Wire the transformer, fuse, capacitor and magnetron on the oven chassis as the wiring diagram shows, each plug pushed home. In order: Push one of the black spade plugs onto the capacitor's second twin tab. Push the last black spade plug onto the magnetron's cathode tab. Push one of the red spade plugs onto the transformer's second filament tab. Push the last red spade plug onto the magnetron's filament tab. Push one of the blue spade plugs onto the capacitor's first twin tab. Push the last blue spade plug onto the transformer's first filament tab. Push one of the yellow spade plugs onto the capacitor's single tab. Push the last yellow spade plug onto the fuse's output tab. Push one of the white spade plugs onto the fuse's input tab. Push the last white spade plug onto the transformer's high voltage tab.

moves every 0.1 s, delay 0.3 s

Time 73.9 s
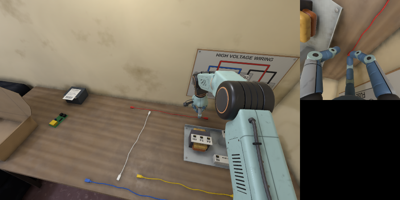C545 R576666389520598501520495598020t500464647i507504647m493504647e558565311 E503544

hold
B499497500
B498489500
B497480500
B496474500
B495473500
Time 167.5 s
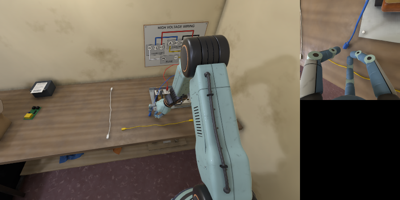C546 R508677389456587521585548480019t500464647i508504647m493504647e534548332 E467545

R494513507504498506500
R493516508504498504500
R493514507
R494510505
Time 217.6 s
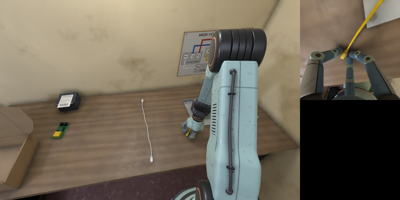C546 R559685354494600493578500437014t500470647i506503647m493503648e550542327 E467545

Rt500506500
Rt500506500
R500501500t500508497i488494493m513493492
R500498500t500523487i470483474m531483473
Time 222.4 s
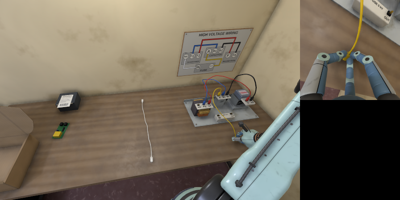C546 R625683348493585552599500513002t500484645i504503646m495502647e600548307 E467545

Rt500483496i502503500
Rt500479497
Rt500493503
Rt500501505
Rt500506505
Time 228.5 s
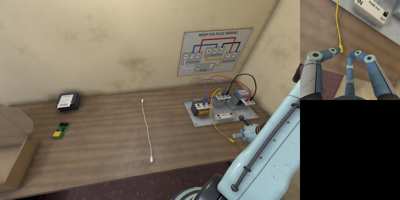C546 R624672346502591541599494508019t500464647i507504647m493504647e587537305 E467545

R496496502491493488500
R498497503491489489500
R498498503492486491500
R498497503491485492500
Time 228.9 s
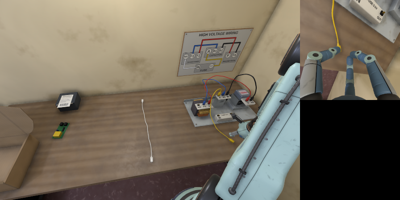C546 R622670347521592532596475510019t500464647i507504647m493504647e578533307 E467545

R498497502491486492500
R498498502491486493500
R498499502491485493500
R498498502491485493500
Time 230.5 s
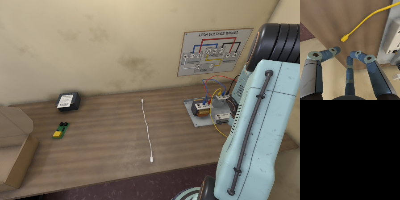C546 R620670350534594494559483579019t500464647i507504647m493504647e569538318 E467545

R501506500500509509500
R501508500500506507500
R501509500500504505500
R500506500500502503500
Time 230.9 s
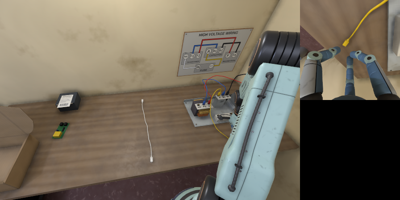C546 R619673350518597486574496567019t500464647i507504647m493504647e574542320 E467545

hold
hold
hold
hold
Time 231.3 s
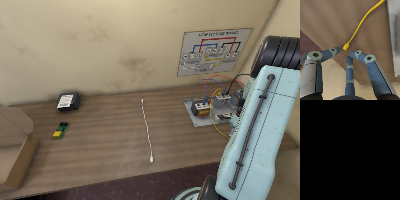C546 R619676350512598485576500564019t500464647i507504647m493504647e577544321 E467545

R500508500499501500500
R500517500499502499500
R500520501499501499500
R499517501
R499513500
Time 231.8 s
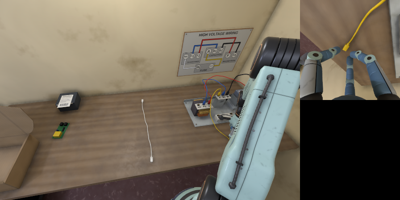C546 R620679350513598484577500563019t500464647i507504647m493504647e578547323 E467545

R500508499
R500504499
Ri500500501
Ri501500501
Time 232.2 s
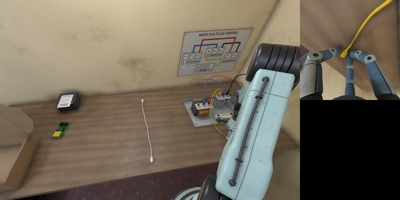C546 R619685350513598484578500563019t500464647i507504646m492504647e579550325 E467545

Ri501500502
Rt500505500i497498500m504498499
hold
Rt500505500i498499500
Rt500505500
Rt500505500
Rt500505500
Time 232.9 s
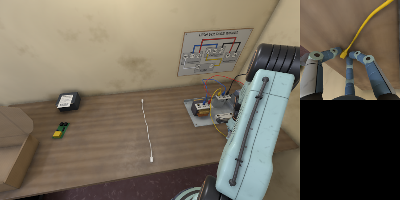C546 R619685350513598484577500563015t500468647i505503646m492503648e579551325 E467545

Rt500505500
Rt500505500
Rt500505500
Rt500508497i489494494m513494493
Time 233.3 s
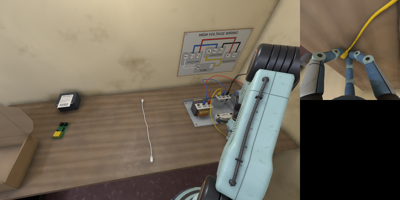C546 R619685350513598484577500563011t500474647i505502647m492503648e579551325 E467545

Rt500523488i472484475m531484474
R501499500t500535476i461477454m542477452
R501495500t500537473i459477447m544477445
R500489499t500535476i460477452m542478450
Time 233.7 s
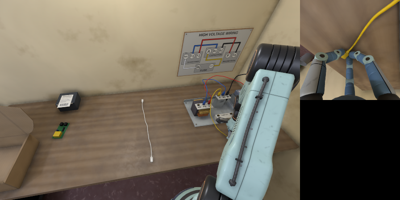C546 R619685350513598484577500563007t500478646i504502646m493502647e579551325 E467545

R499484499t500529482i464479461m539480459
R500481500t500525485i468481467m536481465
R500481500
R500488500
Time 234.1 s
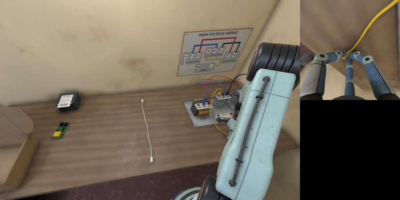C546 R619682350513598484577500563004t500480645i503502645m494502647e578548323 E467545

hold
Ri467481467
hold
R500498501
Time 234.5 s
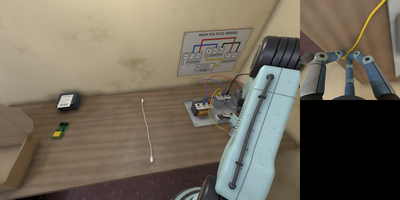C546 R619675350513598484577500563005t500480645i503502646m494502647e576544321 E467545

R500490501503500497500
R501482502506499494500
R502482506510499492500
R503486510513499491500
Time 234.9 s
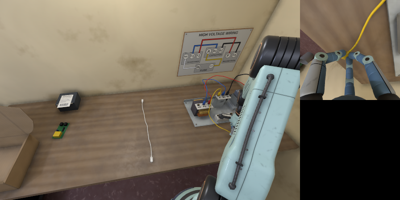C546 R619674350515598486577498563005t500480645i503502646m494502647e575543320 E467545

R504489512515500491500
R505491513517501493500
R504493512517504496500
R504494511516507499500
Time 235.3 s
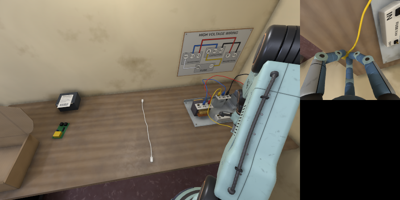C546 R621668354526597501575479562005t500480645i503502646m494502647e572537316 E467545

R504494511516508501500
R505495511516509501500
R505496510516509501500
R505496511516509502500
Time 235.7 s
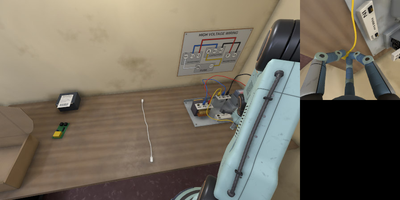C546 R623664361532592524579460546005t500480645i503502646m494502647e570533312 E467545

R505496512516507503500
R505495513517505503500
R506495513517503504500
R506495514518501504500
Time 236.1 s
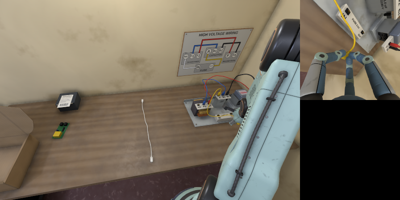C546 R626662366534585541585454525005t500480645i503502646m494502647e572533311 E467545

R506496514518499505500t500528484i466480464m538480462
R506496514517498506500t500531481i463478458m540479456
R507497514517498507500t500534477i460477451m543477449
R506498514516498508500i461477452
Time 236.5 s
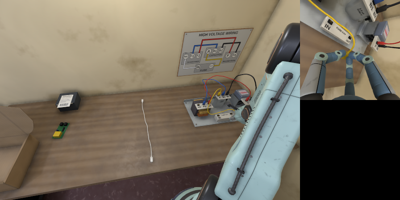C546 R628659373530573561589455511005t500480645i503502646m494502647e578536311 E467545

R506499514516497509500
R506500513515496510500t500530482i464479460m540479458
R506503513514495511500t500529482i465479461m539480459
R505506512514495511500t500529483i465479462
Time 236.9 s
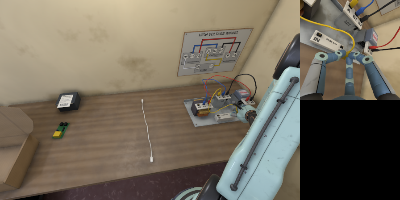C546 R630658380519559578593465504004t500480645i503502645m494501647e587542312 E467545

R503509510512495510500t500529482i464479461
R501510508508495508500t500533479i462478455m542478452
R501512507505496505500t500528483i465480463m538480461
R501514506503497503500t500526485i468481467m536481465
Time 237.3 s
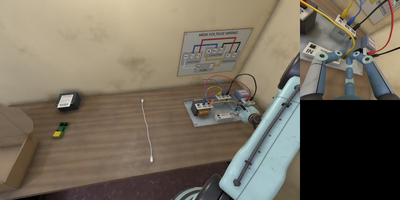C546 R632660385505544589598479505005t500480645i503502645m494501647e597553314 E467545

R500509504
hold
R500500500
hold
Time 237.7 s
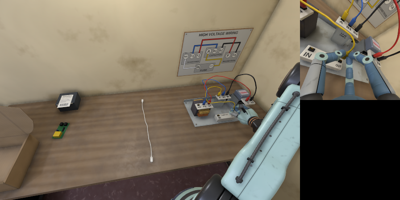C546 R632665388498540592598485508005t500480645i503502645m494501647e601560316 E467545

R501501500
R503507499
R504512498
R504512500
R503509502
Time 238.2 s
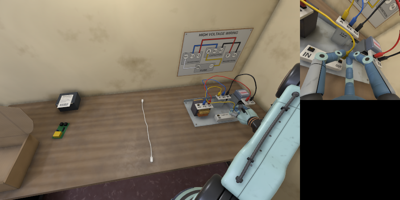C546 R632665388499540592598484508005t500480645i503502645m494501647e602561316 E467545

R502507503
R502505503
R501503502
R501503501
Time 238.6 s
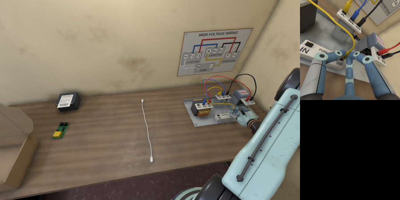C546 R634670388499540592598484508005t500480645i503502645m494501647e604565317 E467545

R500504499t500529482i464479461m539480459
R500504496t500533479i462477455m542478452
Rt500536475i460476448m544477445
hold
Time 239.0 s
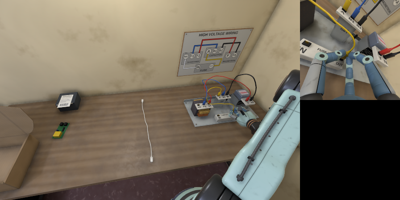C546 R634671389499540592598484508005t500480645i503502646m494501647e604566317 E467545

R500503499
hold
hold
R500504500500502500500
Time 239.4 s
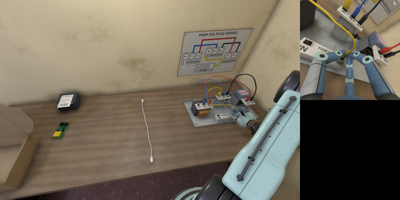C546 R634671388499539592598484508004t500480645i503502645m494501647e605566317 E467545

R500505500500503500500
R499507500499504500500t500535476m543477446
R500508500499503500500
R500509500499502500500
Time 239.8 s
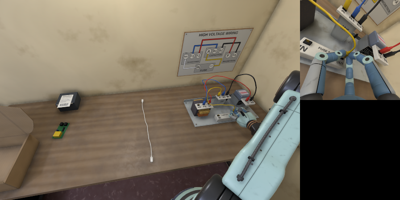C546 R634671388500539592599484506004t500480644i503503645m494502647e604567318 E467545

R500510501
R500511502
R501511502
R501512502t500535476
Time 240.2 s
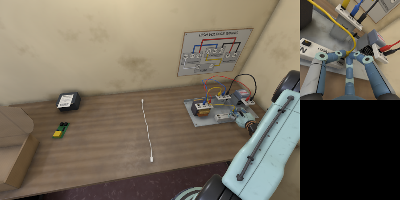C546 R634672388503538592599485503004t500480644i503503645m494502647e604567318 E467545

hold
R501512502
hold
hold
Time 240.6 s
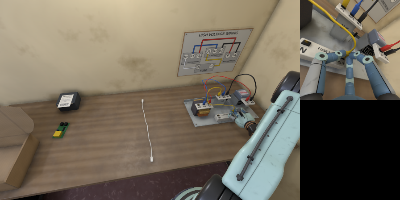C546 R635673389503538592599485503004t500481644i503503645m494502647e605568319 E467545

hold
R500510502
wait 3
R500507501
R500504501499500500500
R501501500500500500500
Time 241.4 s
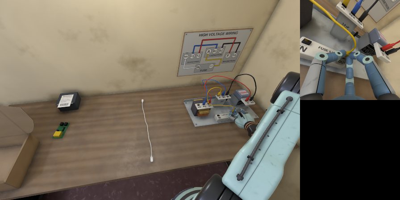C546 R634673389503538592599485503004t500481644i503503646m495502647e605568319 E467545

R501499500
hold
hold
Rt500517490i472483473m532484471
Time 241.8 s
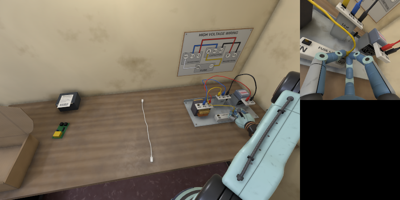C546 R634673388503538592599485503004t500480644i503503645m494502647e604568318 E467545

Rt500484499i504501501m499502500
Rt500480498
R499500499t500479497
Rt500489501
R500500500501500500500t500501503
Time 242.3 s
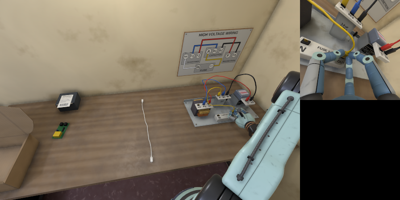C546 R634673388503538592599485503011t500473643i505502646m493502647e604568318 E467545

Rt500506504
R500500500
hold
Rt500501501
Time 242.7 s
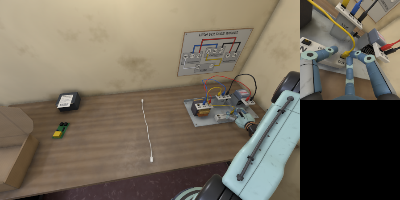C546 R634673388503537593599485503021t500461645i507504647m492504647e604568318 E467545

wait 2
R501493489499502500500
R501486477497503500500
R495482468493503496500
R487483466489502492500
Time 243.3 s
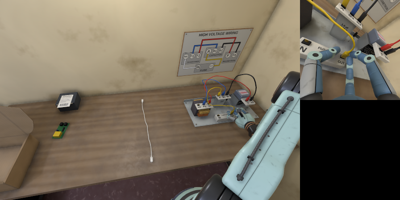C546 R634672387504538593599485502019t500464647i507504647m492504647e604566317 E467545

R479487470487500489500
R473493477486498488500
R469498484486495488500
R468499490486492489500
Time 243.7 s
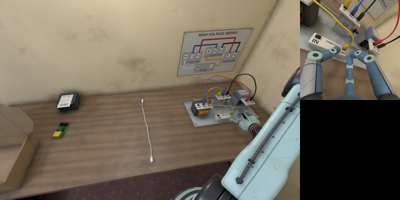C546 R631665374511548587597477501019t500464647i507504647m492504647e598551311 E467545

R468500496488491489500
R468500501489490489500
R469500504490488489500
R470499505490488490500
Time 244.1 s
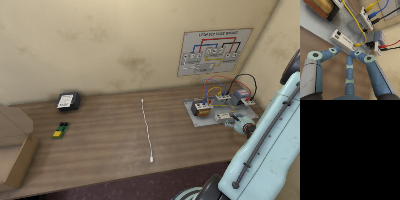C546 R618664367513562577591462515019t500464647i507504647m492504647e586541311 E467545

R470500505491488490500
R470500506492487490500
R470500507492486490500
R470499508492486490500
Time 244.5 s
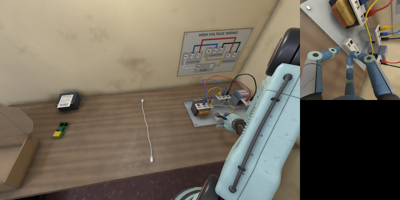C546 R606665368512570570581452534019t500464647i507504647m492504647e577537313 E467545

R471500508493486490500
R471500508493486490500
R471500509493486491500
R471500509494485491500
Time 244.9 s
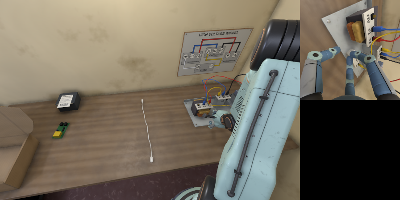C546 R591665371510577563561446557019t500464647i507504647m492504647e564533314 E467545

R470500509494485491500
R470500510494485491500
R470500510494485491500
R470500509494485492500
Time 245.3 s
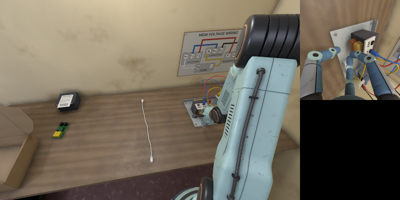C546 R578665374508582557538445574019t500464647i507504647m492504647e555532315 E467545

R471500510495484492500
R472500510495484492500
R473500509495484492500
R473500509495484493500
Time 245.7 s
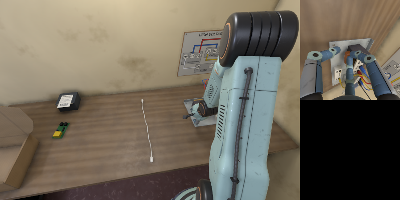C546 R565665378507586551513449585019t500464647i507504647m492504647e547531315 E467545

R474500509496484493500
R475500509496483493500
R475500509496483493500
R475501509496484493500
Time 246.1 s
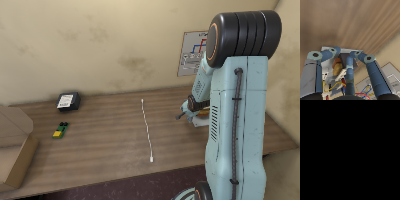C546 R553665382505589546485455588019t500464647i507504647m492504647e541531316 E467545

R480501507497487494500
R486500505498491496500
R489500504499493497500
R489501504499493497500
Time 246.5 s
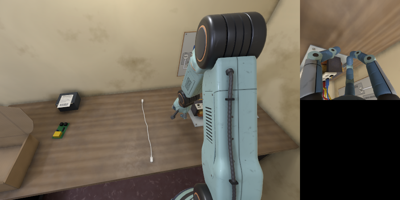C546 R542665386504591542459463584019t500464647i507504647m492504647e536533317 E467545

R485501505498491496500
R479500508497487494500
R474500510497484493500
R474500511497483492500
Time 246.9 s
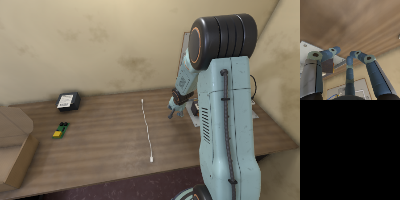C546 R537665388504592540448468579019t500464647i507504647m492504647e533534318 E467545

R473500511497483492500
R471500512497484493500
R468500514496484494500
R466501517496483494500
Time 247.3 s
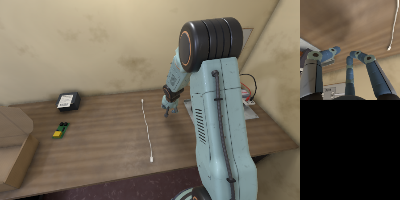C546 R526665392505593536427479565019t500464647i507504647m492504647e528536320 E467545

R464500520496483494500
R462500522496483495500
R460500526496482496500
R460500530496482496500
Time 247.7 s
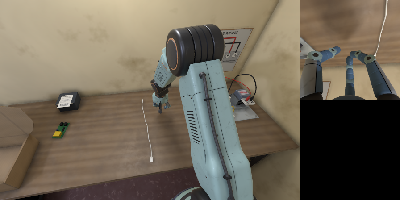C546 R512665399506595532411490545019t500464647i507504647m492504647e521542323 E467545

R462502534497483497500
R464504537497482499500
R469509533497484500500
R477515525497487500500
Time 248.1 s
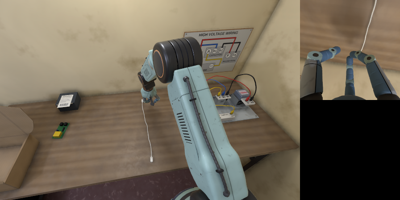C546 R495665411504596527402499521019t500464647i507504647m492504647e514553330 E467545

R487519515498491500500
R495519507498495500500
R500514502
R501507500
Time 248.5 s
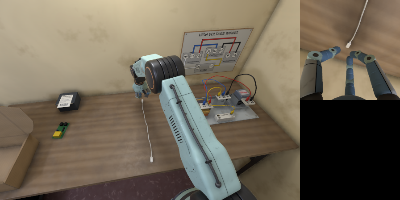C546 R483671423500598522400500499019t500464647i507504647m492504647e510570338 E467545

hold
hold
hold
R499508501499501500500
